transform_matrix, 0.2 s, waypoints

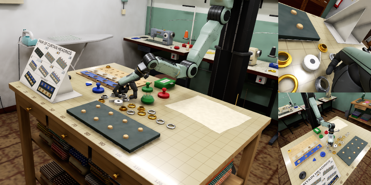R 748 50 12, 0 0 -100, 84 -55 0, 28, tips 22 24 129, 22 88 131, 8 53 80, -14 50 72. Base. Camera 1356 1239 595, -47 -80 -37, -87 48 7
matrix: 0.548 0.836 0.004 0.748 0.836 -0.548 0.001 0.050 0.003 0.003 -1.000 0.012; gripper: 0.028; thumb: 0.022 0.024 0.129; index: 0.022 0.088 0.131; middle: 0.008 0.053 0.080; ring: -0.014 0.050 0.072
base: 0.000 0.000 0.000

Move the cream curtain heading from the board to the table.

matrix: 0.548 0.837 0.003 0.748 0.837 -0.548 0.001 0.050 0.002 0.002 -1.000 0.045; middle: 0.008 0.053 0.087; ring: -0.014 0.049 0.078
